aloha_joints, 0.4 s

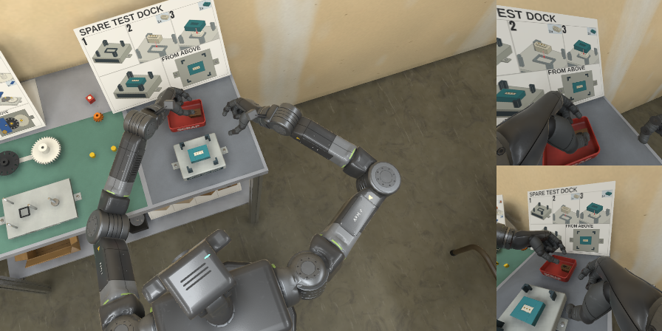R joints 83 62 -70 104 -96 46 -122, 562 -188 94, 1 66 -75, 100 -4 -1, 34, tips 15 13 124, 15 80 125, 7 44 74, -10 40 66, -22 39 60. L joints 74 5 -46 64 54 -60 49, 667 -92 81, -7 -65 -75, -99 12 0, 17, tips 15 -24 124, 15 -69 125, 6 -43 74, -10 -39 64, -21 -39 58. Torso joints 211. Base. Camera 0 -53 1304, 32 -11 -94, -33 -94 0
[1.299, 0.086, -0.801, 1.123, 0.943, -1.046, 0.847, 0.18, 0.015, -0.024, 0.124, 0.015, -0.069, 0.125, 0.006, -0.043, 0.074, -0.010, -0.039, 0.064, -0.021, -0.039, 0.058, 1.448, 1.079, -1.227, 1.819, -1.681, 0.804, -2.128, 0.36, 0.015, 0.013, 0.124, 0.015, 0.080, 0.125, 0.007, 0.044, 0.074, -0.010, 0.040, 0.066, -0.022, 0.039, 0.060, 0.211, 0.000, 0.000, 0.000]

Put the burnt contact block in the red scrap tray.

[1.312, 0.217, -0.771, 1.325, 0.998, -1.173, 0.920, 0.19, 0.015, -0.025, 0.124, 0.015, -0.069, 0.125, 0.006, -0.044, 0.074, -0.010, -0.040, 0.065, -0.021, -0.039, 0.060, 1.445, 1.079, -1.229, 1.818, -1.683, 0.802, -2.129, 0.36, 0.015, 0.013, 0.124, 0.015, 0.080, 0.125, 0.007, 0.043, 0.073, -0.010, 0.040, 0.066, -0.021, 0.039, 0.060, 0.212, 0.000, 0.000, 0.000]
